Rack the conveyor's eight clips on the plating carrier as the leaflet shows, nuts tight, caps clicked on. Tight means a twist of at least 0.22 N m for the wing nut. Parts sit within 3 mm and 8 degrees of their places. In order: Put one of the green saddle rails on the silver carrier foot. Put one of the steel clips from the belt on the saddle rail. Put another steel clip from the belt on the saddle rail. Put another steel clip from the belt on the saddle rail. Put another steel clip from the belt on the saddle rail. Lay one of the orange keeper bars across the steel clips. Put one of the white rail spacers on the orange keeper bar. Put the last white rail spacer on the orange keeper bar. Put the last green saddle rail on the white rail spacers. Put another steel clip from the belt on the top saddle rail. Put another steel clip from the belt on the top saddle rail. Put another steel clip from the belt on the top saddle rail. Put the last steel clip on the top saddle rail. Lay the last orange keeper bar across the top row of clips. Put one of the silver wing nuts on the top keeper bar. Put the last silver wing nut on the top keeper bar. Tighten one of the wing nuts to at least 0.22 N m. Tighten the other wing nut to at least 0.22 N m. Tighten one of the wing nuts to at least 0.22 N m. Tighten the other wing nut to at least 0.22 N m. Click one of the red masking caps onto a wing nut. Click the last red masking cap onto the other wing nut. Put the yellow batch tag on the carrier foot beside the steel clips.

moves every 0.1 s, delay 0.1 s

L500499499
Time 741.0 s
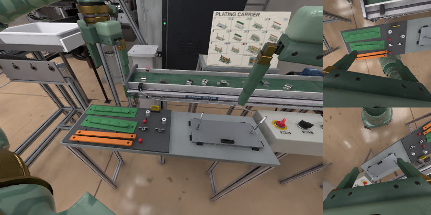C544 R550531279500600500411500546110e602489232 L459541341500600501589500454110e398508307 E527544

R500497499 L500497499
R499490498e498492497 L499491499e499491497
R499483497501500500500e497484495 L499483498e499482495
R499477497e495478494 L499476497501500500500e500475494
R499473498e493476494 L500472497e501472494
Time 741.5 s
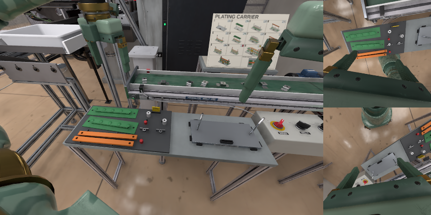C544 R551530281500600500411500546110e602490233 L459540343500600501589500454110e399508308 E527544

R500474500e493477495 L500473500e502473494
R500480500e495480496 L500480500e501478496
R500480500e495480496 L500481500e501478496
R500479500e495479495 L500479500e501477496
R500480499e496480496 L500480499e501478496
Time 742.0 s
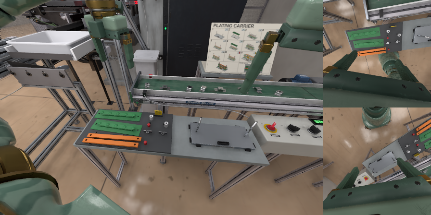C544 R553529285500600500411500546110e601490235 L462539347500600501589501454110e403506310 E527544

R500481500e496480496 L500481500e501479496
R501481500e495480496 L500480500e501479497
R501481500e496480497 L500481500e501479497
R500484500e497481498 L501484500e501479497
R500490500500500500500e498486499 L501490501e501484499
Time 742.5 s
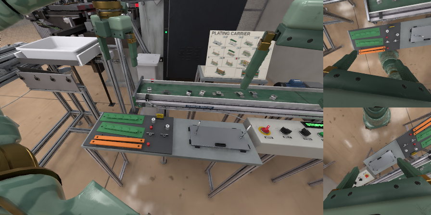C544 R555530290500600500411500546110e601490237 L464540352500600501589501454110e406506313 E527544

R501497501
L500500501499500500500
hold
hold
R499498498
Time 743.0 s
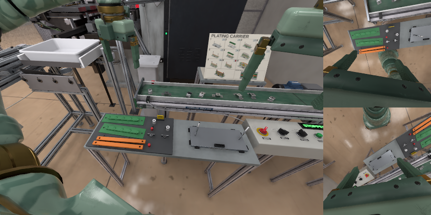C544 R556532291500600500411500546110e602490237 L465542353500600500589500454110e407505313 E527544

hold
B502498502
B504496504
B507493506
B510490508
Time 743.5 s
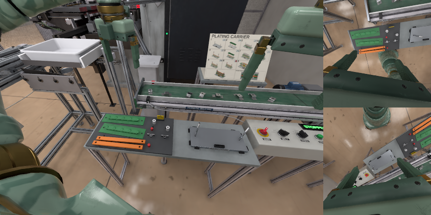C544 R556532291500600500411500546110e601490237 L465542353500600500589500454110e407505314 E527544

B512488511
B515486514
B517483515
B519481517
B522479519
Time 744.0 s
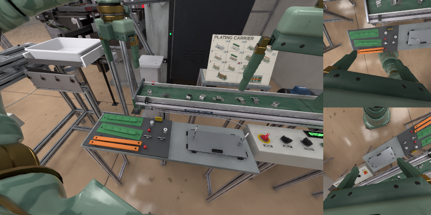C544 R556532291500600500411500546110e601490236 L465542353500600500589500454110e406505314 E527544

B524478520
B524477522
B525475523
B527474524
B528474524
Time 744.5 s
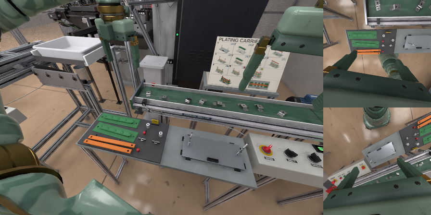C544 R556532291500600500411500546110e600490236 L465542353500600500589500454110e406505314 E527544

B528473524
B528473524
B528473525
B528474524
B527474523
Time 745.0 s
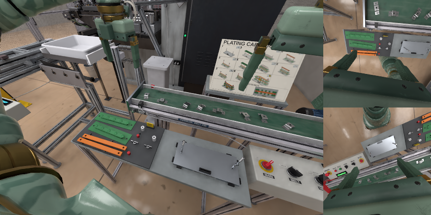C544 R556532291500600500411500546110e600490236 L465542353500600500589500454110e406505314 E527544

B526475523
B524477522
B522478520
B521480518
B519482517
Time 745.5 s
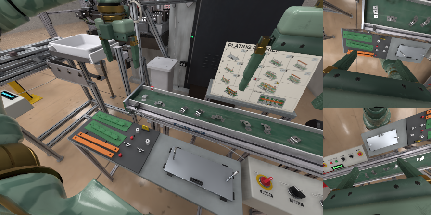C544 R556532291500600500411500546110e600490236 L465542353500600500589500454110e406505314 E527544

B517484515
B514486512
B512488510
B509491508
B506494506
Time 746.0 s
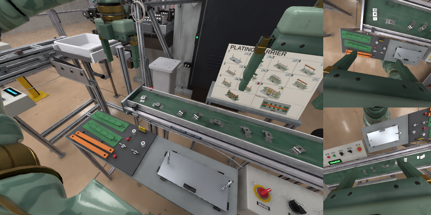C544 R556532291500600500411500546110e601490237 L465542353500600500589500454110e406505314 E527544

B504496504
hold
hold
hold
E499500
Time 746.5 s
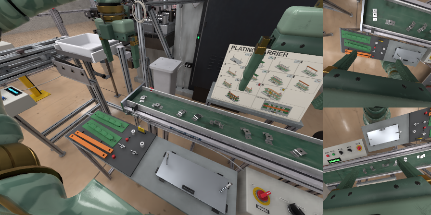C544 R556532291500600500411500546110e602490238 L465542353500600500589500454110e407505314 E527544

E486502
E462505
E438507
E430508
E446507
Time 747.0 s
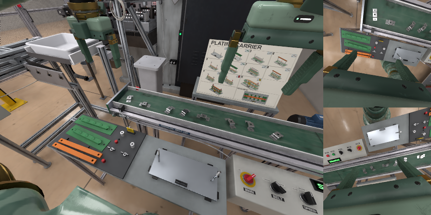C545 R544531300500600500405500531110e598489255 L444541346500600500595500470110e394504297 E518545

hold
hold
hold
hold
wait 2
R508507499500506500460 L493509497500506500460
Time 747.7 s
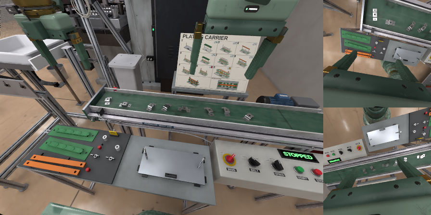C546 R533531306500600500401500517110e593489269 L427541337500600500599500484110e384504281 E509546

R518515498500513500460 L484521494500512500460
R529524497500521500460 L473533492500519500460
R537531496500527500465 L466542490500524500470
R541535495500530500500 L462548489500527500500
R542536496500530500500 L461549489500527500500
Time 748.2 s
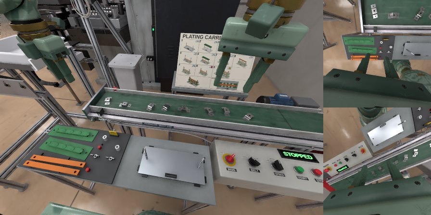C546 R545541305500600500410500544045e604496266 L417554334500600500591500459040e376516276 E509546

R542536496500531500500 L461549488500528500500
R542537496500531500500 L460549488500528500500
R541537495500530500500 L461548488500528500500
R542537495500530500500 L461548488501528500500
R542536496500531499500 L461549489501528500500
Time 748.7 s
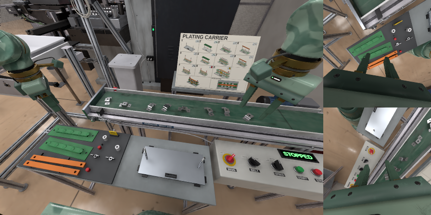C546 R567561303499600500449499586045e621510256 L395581328500600499558500419040e366532262 E509546

R542536496500531499500 L461549489500528500500
R541536496500530500500 L461549489500528500500
R541536496500530500500 L461548489501528500500
R541536496500530499500 L462547489501527500500
R538533497500528499500 L464545490501525500500
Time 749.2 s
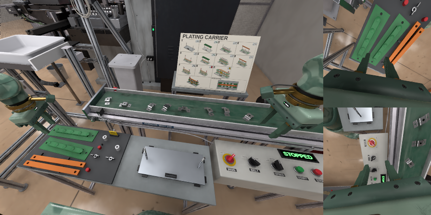C546 R589581301499600500504500600045e632523243 L374608322500600499510499400040e363537252 E509546

R530525497500522500500 L472535493501520500500
R520517498500514500500 L481523496501514501500
R511508499501507499500 L491511498501507501500
L497503499
hold
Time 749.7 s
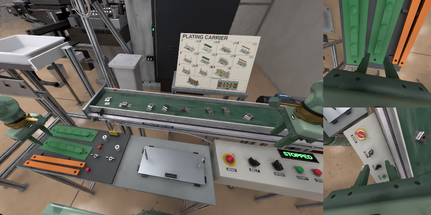C546 R603593299500600500539500592045e635530236 L361625318499600499477499403040e363539253 E509546

R499499500500500500500
hold
hold
hold
R490500507500505500500 L504507499
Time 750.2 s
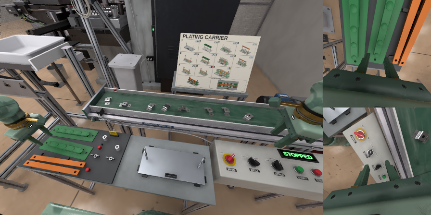C546 R603593300500600500539500592045e635530236 L361624318499600500478499403040e363539253 E509546

R479502516500511500500 L507515499500501500500
R466504526500518500500 L507519499
R457505533500524501500 L505518499
R452505537500527501500e472500553 L502515499
R450505539501527500500 L500512499
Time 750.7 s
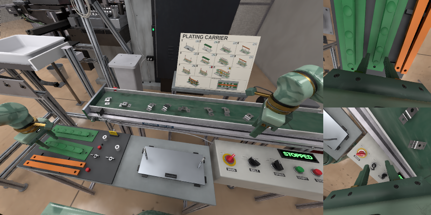C546 R587595312500600500565500576045e629530251 L364633318499600499477499403040e364539256 E509546

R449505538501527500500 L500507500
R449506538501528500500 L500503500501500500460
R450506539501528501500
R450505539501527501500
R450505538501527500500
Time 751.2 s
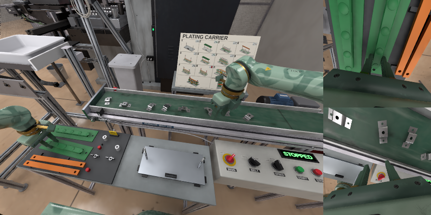C546 R561598333500600499594500534045e608533277 L363635318499600500477500403024e365540257 E509546

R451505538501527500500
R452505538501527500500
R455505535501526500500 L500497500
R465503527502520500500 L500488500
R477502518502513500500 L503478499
